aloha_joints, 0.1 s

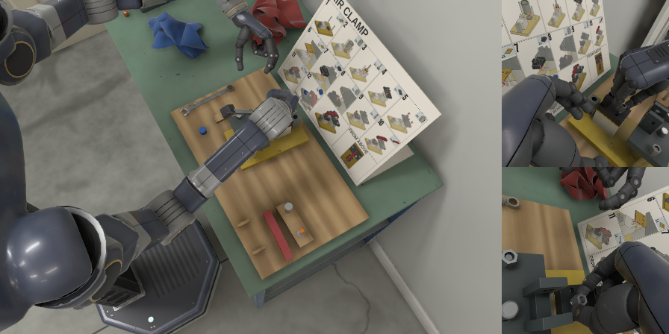R joints -32 33 21 77 9 -76 -41, 552 13 107, 6 -4 -100, 63 78 0, 0, tips 14 36 124, 17 58 125, 7 44 67, -10 40 59, -21 40 54. L joints 38 62 -74 43 121 -75 -29, 565 149 159, -46 -62 -64, -80 60 0, 53, tips 15 -13 125, 24 -81 126, 7 -81 126, -10 -40 66, -21 -39 59. Torso joints 696. Base. Camera 267 -411 1049, 16 33 -93, 88 -48 -2
[0.662, 1.090, -1.288, 0.749, 2.104, -1.312, -0.513, 0.55, 0.015, -0.013, 0.125, 0.024, -0.081, 0.126, 0.007, -0.081, 0.126, -0.010, -0.040, 0.066, -0.021, -0.039, 0.059, -0.565, 0.580, 0.372, 1.338, 0.156, -1.334, -0.713, 0.00, 0.014, 0.036, 0.124, 0.017, 0.058, 0.125, 0.007, 0.044, 0.067, -0.010, 0.040, 0.059, -0.021, 0.040, 0.054, 0.696, 0.000, 0.000, 0.000]

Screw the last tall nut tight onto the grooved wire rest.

[0.662, 1.090, -1.289, 0.750, 2.103, -1.311, -0.513, 0.56, 0.015, -0.013, 0.125, 0.024, -0.081, 0.126, 0.007, -0.081, 0.126, -0.010, -0.040, 0.066, -0.021, -0.039, 0.059, -0.566, 0.579, 0.372, 1.341, 0.157, -1.334, -0.713, 0.00, 0.017, 0.051, 0.119, 0.019, 0.044, 0.120, 0.007, 0.044, 0.065, -0.010, 0.040, 0.058, -0.021, 0.040, 0.053, 0.696, 0.000, 0.000, 0.000]
